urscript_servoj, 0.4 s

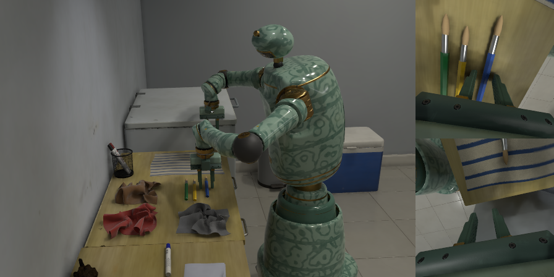R joints 91 56 -80 137 122 -117 29, 390 -208 831, 0 -1 -100, 100 -1 0, 30. L joints 89 53 -89 123 108 -103 12, 439 212 766, -1 0 -100, -100 1 1, 32. Torso joints 188. Base. Camera 491 1752 1482, -4 -94 -33, -100 5 -3
servoj([1.5880, 0.9758, -1.3898, 2.3836, 2.1320, -2.0372, 0.5097]) # right
rq_move(185) # right
servoj([1.5528, 0.9265, -1.5478, 2.1495, 1.8795, -1.8015, 0.2133]) # left
rq_move(181) # left
set_torso([0.188])
set_base([0.000, 0.000, 0.0000])

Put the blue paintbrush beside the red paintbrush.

servoj([1.5515, 0.9268, -1.5459, 2.1507, 1.8755, -1.7983, 0.2121]) # left
rq_move(198) # left
set_base([0.000, 0.000, 0.0002])
